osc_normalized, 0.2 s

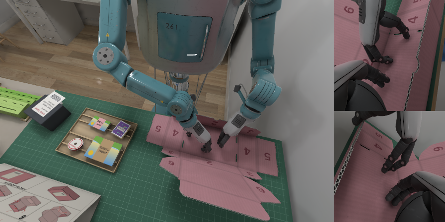R 448 125 17, 1 1 -100, 55 83 1, 63, tips 14 5 124, 21 83 125, 4 84 125. L 405 249 48, -9 22 -97, -77 61 21, 96, tips 14 14 121, 21 -104 125, 4 -106 126. Base. Camera 688 27 630, -51 -7 -86, -16 99 1

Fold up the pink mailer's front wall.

[0.000, 0.000, 0.000, 0.000, 0.000, 0.000, -0.28, 0.000, 0.000, 0.000, 0.000, 0.009, 0.005, 0.000, 0.000, 0.000, -0.044, 0.014, -0.049, 0.121, 0.074, -0.069, -1.00, 0.005, -0.027, 0.007, 0.000, 0.000, 0.000, 0.000, 0.000, 0.000, 0.000, 0.000, 0.000]
